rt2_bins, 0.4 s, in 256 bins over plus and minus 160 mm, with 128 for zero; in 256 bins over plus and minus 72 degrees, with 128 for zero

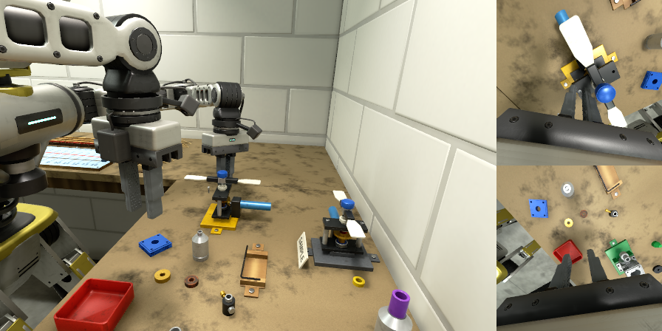R 391 -188 1023, 0 0 -100, 91 -41 0, 29. L 464 121 938, -1 -9 -100, -71 -70 7, 13. Base. Camera 553 -536 1210, -5 94 -33, 100 6 3

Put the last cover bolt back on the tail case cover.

0 128 128 128 128 128 128 187 128 133 179 128 128 130 225 128 128 128
